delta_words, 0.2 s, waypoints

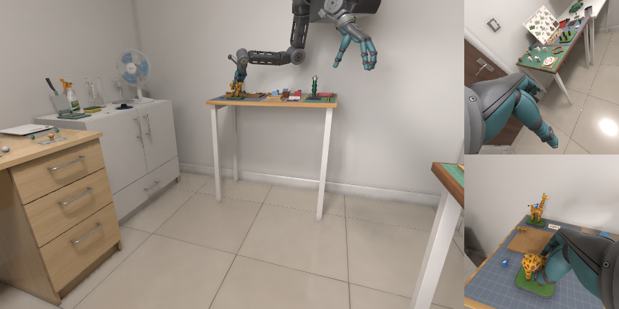R 20 141 1773, -39 90 17, 41 1 91, 21, tips 14 21 124, 15 69 125, 6 45 63, -10 44 55. L 411 24 925, -8 100 1, -58 -6 81, 96, tips 15 12 123, 21 -106 124, 4 -106 125, -13 -107 122. Base. Camera 1063, -1 34 94, 100 3 0

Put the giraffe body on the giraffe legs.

R right 1 down 2 away 1 ccw 1 tipleft 1 close 16t501512498i502490498r500500500 L right 0 B500500500
